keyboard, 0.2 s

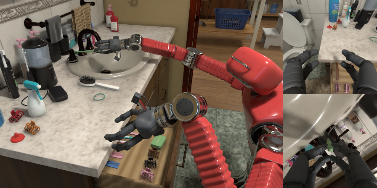R -260 470 1298, -96 19 18, -26 -59 -76, 6, tips 18 -11 146, 18 11 147, -18 5 145, -18 -4 145. L -75 455 537, -81 53 23, 27 0 96, 62, tips 18 39 147, 18 -39 147, -18 -39 147, -18 39 147. Camera 1392, 0 52 86, 100 1 0

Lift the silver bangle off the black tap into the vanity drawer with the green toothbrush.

R> a1 r2 s1 i7 q1 l2 x6
